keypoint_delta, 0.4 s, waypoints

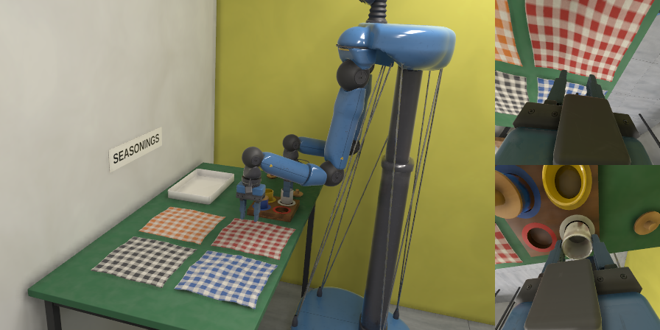R 209 735 1868, 0 100 0, 29 0 96, 53. L 36 691 1503, -1 100 0, 96 1 -29, 40. Base. Camera 1614, 1 31 95, 100 -4 0

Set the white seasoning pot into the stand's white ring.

R500514500502500507498500494 L500500500500500501500500500
